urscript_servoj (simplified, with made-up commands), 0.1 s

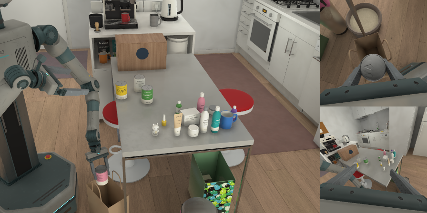R joints 63 31 -34 108 -79 73 0, 589 -12 1170, 6 91 -40, 93 -20 -31, 128. L joints 13 31 -61 80 -163 44 33, 456 202 394, 32 -14 -94, -39 -92 0, 73. Torso joints 676. Camera 1511 -768 1767, -47 71 -53, 82 57 3
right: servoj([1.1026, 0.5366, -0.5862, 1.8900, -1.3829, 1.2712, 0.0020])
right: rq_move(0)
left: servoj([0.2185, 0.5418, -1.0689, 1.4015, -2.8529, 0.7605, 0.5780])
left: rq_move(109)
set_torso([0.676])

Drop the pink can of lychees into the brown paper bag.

left: servoj([0.2265, 0.4759, -1.0782, 1.2215, -2.8516, 0.6444, 0.5475])
left: rq_move(129)
